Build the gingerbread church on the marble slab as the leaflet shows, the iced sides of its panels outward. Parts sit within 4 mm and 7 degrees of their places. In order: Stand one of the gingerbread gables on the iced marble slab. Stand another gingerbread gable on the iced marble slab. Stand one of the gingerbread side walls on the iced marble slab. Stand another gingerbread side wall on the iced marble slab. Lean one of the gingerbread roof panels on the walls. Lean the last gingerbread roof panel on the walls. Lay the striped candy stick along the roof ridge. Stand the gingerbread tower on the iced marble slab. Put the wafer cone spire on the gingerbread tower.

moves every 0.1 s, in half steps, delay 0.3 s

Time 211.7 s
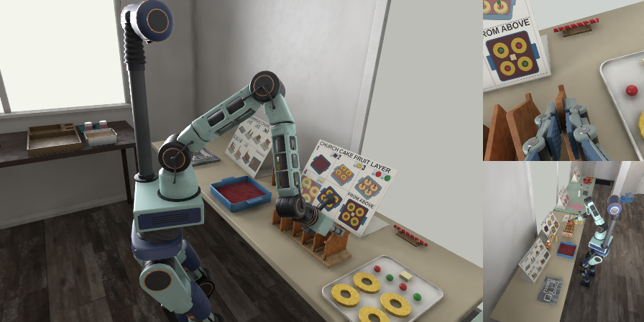C522 R596645473569557544555499416007e528531484

R536424511
R554424520
R565428533
R565432550
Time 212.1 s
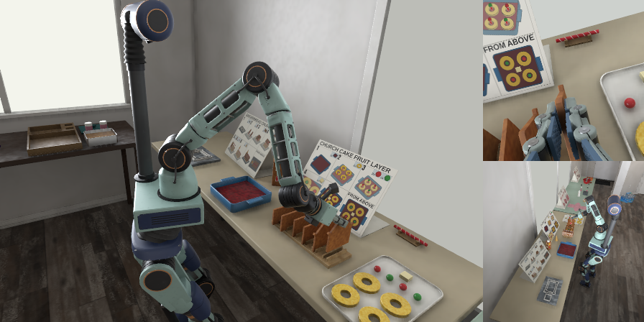C522 R600632474569557544555499416007e521523487

R558438564
R542442577
R522450588
R502458596
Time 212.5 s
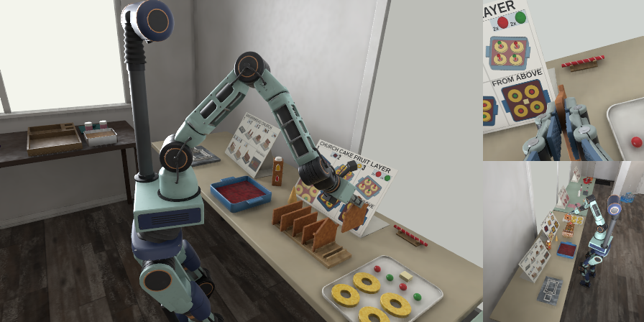C522 R613617484569557545555499416007e515517493

R484468598
R466474598
R454478595
R447482592
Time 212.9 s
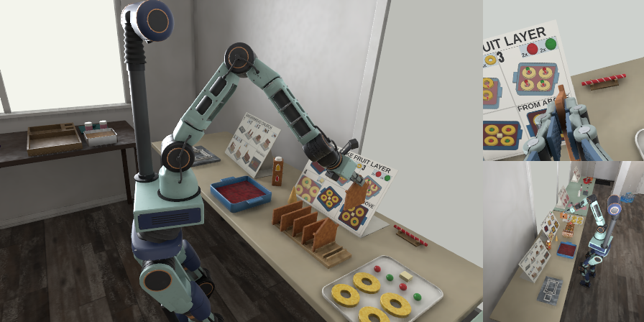C522 R614608504569557544555499416007e505511500

R442486591
R439490589
R436492587
R435494584499498502500
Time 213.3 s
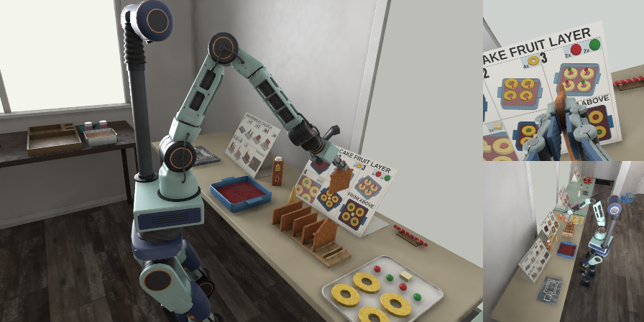C522 R602604524569557544554499416007e491504503

R433494583
R432494582497500505500
R432496577494500508500
R450498555496498509500
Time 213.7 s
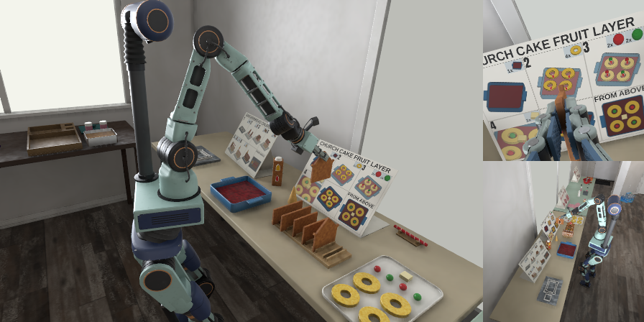C522 R588603543569558544555499416007e479500502

R470500533496498509500
R481500521497500508500
R482500519495500507500
R481500521495500507500
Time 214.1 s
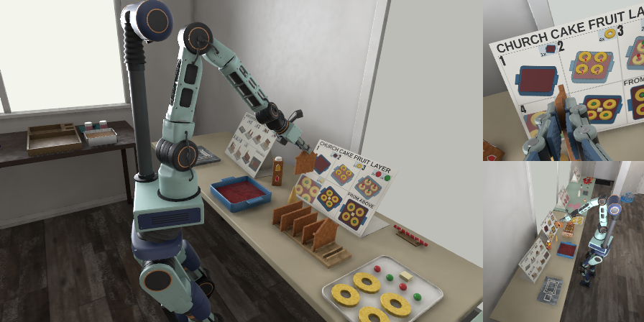C522 R576602555564564542555499417007e472498501

R481502521495500507500
R481502521495500507500
R485500519497500505500e507498486
R488500514497500505500e514500480
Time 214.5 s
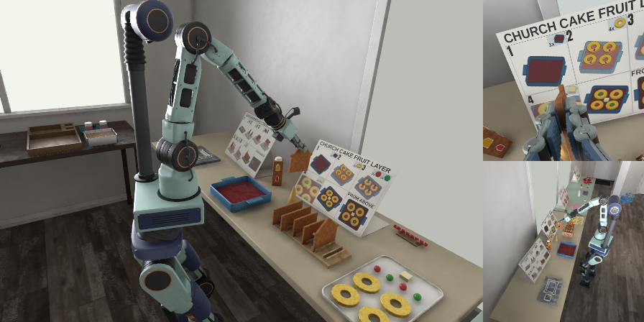C522 R572602559561569539555499416007e470498500

R490500510498500506500e513500477
R487498513498500506500e511500481
R487498515e508500488
R489500512498498503500e505500496
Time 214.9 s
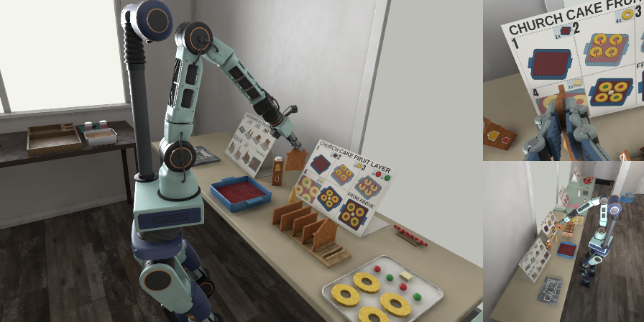C522 R569602562559572537554499416007e472498496

R489502512497498505500e504502498
R488500514497500505500
R489500512497500505500
R489500512497500505500
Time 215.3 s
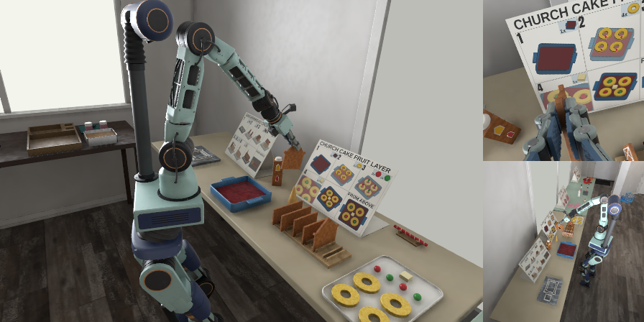C522 R567602565556575536555499416007e473498494

R489502509497500505500
R489500512499500504500
R490498510498500503500
R482500519495500507500
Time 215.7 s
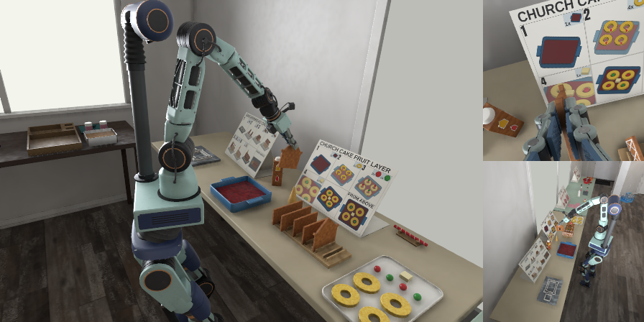C522 R564602567553578534555499416007e474498495

R456502543489500516500
R433500566486500524500
R423500576487500523500
R422502578491500516500
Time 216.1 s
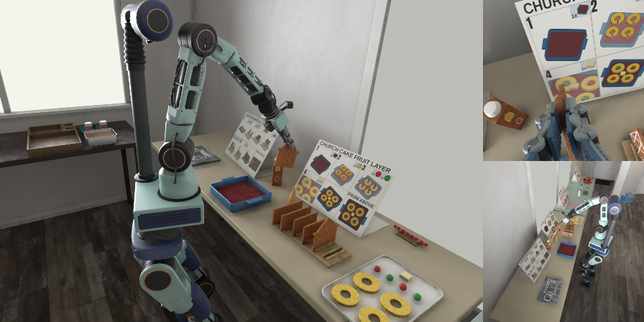C522 R559602573548582530555499416007e476498496

R423502576494500508500
R423502576
R422502578505500496500
R423500576510500490500
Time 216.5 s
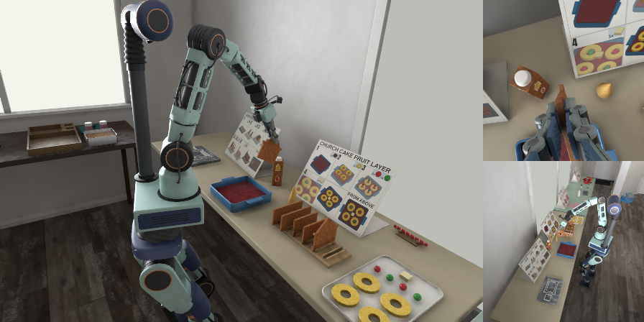C522 R542602589537590523554499416007e481500502

R422500575513498485500
R423502573515498479500
R426502573518500474500
R426502573520500470500
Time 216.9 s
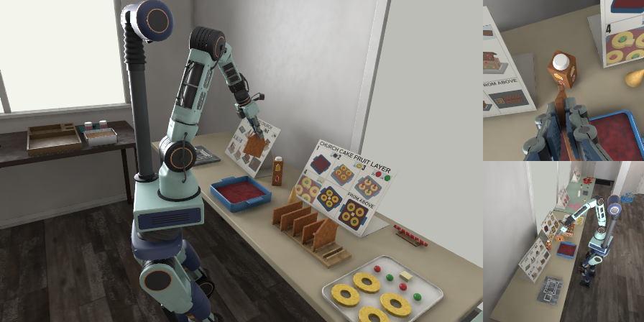C522 R525603605543586528555500416007e479501510

R423502573520500470500
R423500573518500474500
R420500574516500480500
R420502574513498485500
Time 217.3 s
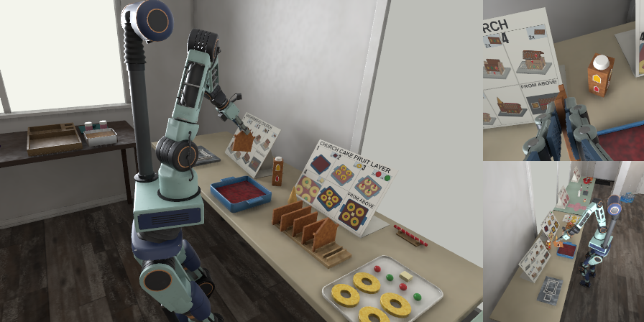C522 R508603621560570538554499416007e475504522

R420504574508498488500e487546579
R422506570
R424508569503500499500
R430506563
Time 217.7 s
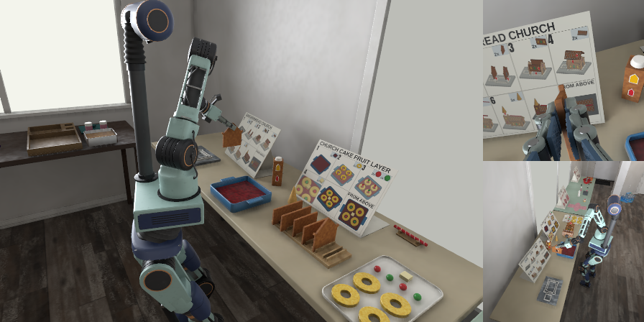C522 R491604636568558544554500416007e472513539

R444504549
R463502533
R483500515
hold
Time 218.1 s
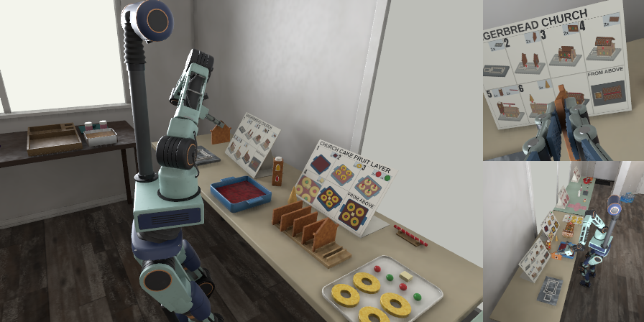C522 R476605649569558544554500416007e467522552

hold
hold
hold
B500504500
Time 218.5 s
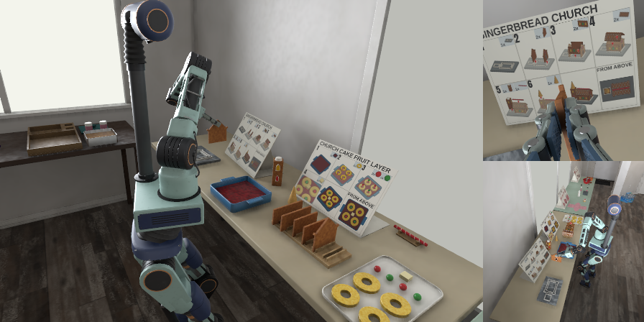C522 R473605651568558545554501416007e466524553

R500500500 B499510500
R499502502498500499500 B498517500
B497522500
B497526500
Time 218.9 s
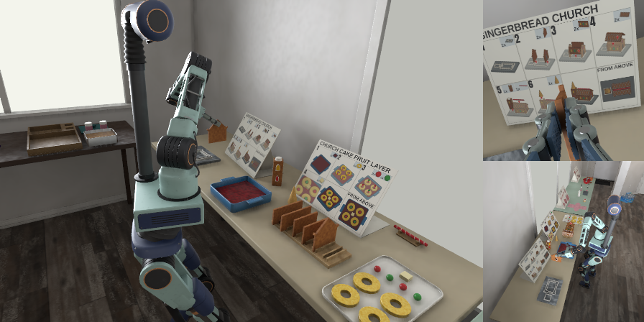C522 R473605653568558545554501416007e465524555

B496530500
B496533500
B496535500
B496536500
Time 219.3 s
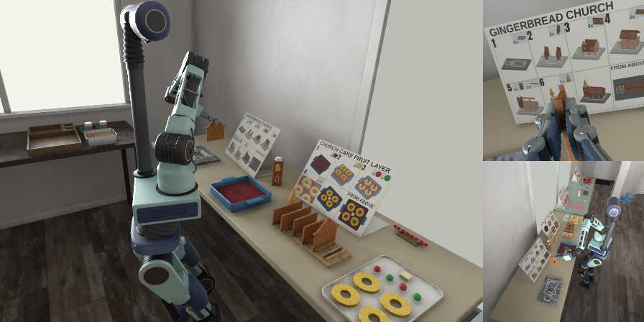C522 R468605663569558544554500416007e460524565

B496534500
B496532500
B497529500
B497525500
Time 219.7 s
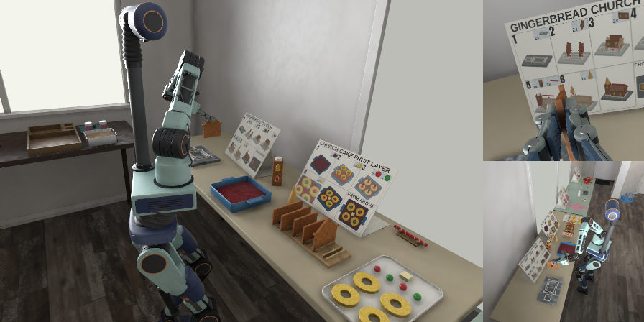C522 R462606677569558544554500416007e454524580

B498520500
B498515500
B499509500
hold
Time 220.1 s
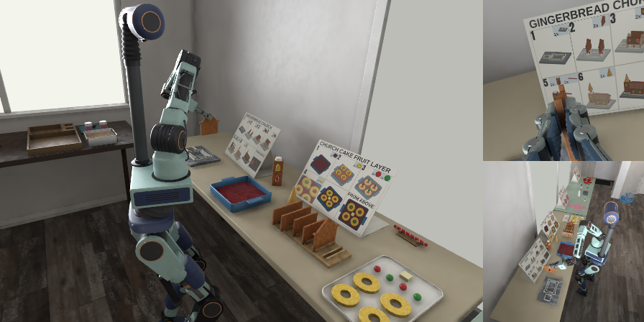C522 R457606688569558544554500416007e450524590

hold
R487514513
R472532530501500498500
R458554544502500497500
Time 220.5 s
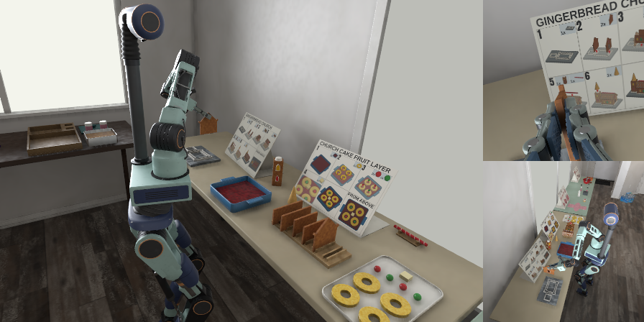C522 R457606690569558544554500416007e449524592

R448566547
R442572545502498497500
R439572543501498498500
R442572542502498501500
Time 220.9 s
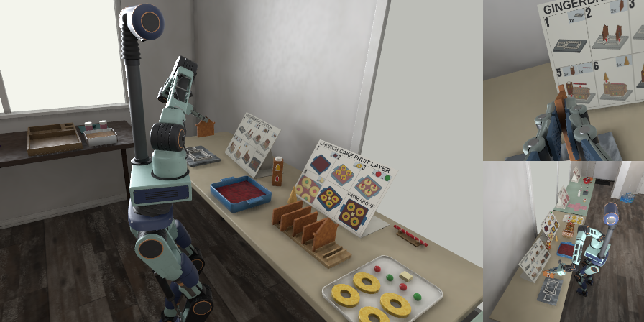C522 R448616698570557544554500416007e443535602

R447570539501498503500
R464560528
R476542517
R489522509501498503500
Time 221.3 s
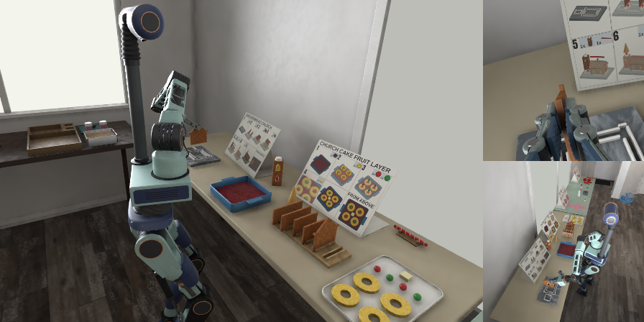C522 R436632707570557544554500416007e432552611

hold
hold
hold
hold
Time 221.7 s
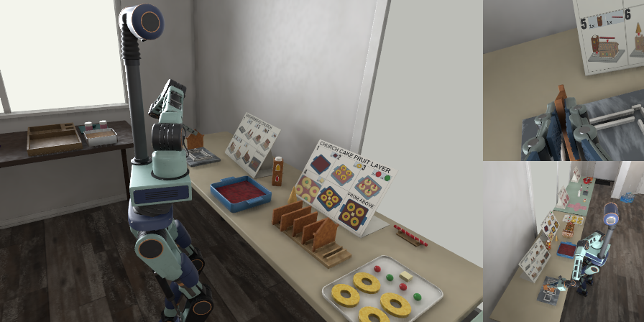C522 R433638709569557545554500416007e429558613

R497504501
R496508499
R494510501
R496510502499500502500
R496510502
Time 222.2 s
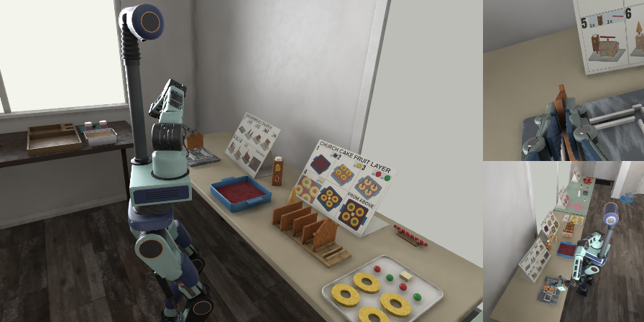C522 R432638709568558545555500416007e429559613

R497510501
R496510499
R497510501
R499512502e505512503
